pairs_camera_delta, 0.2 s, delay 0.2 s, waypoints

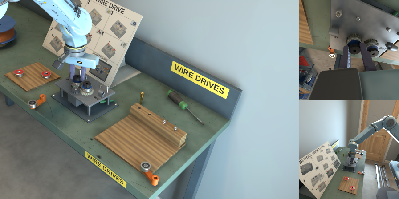R -259 -83 1101, -16 80 58, 97 22 -5, 24. Base. Camera 707, 14 -80 -59

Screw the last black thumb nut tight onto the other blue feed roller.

position x=+6 y=-2 z=+6 rotation rx=-9.3 ry=+44.8 rz=+32.2 grip=-24 | base forward=+0 left=+0 turn_left=+0.0
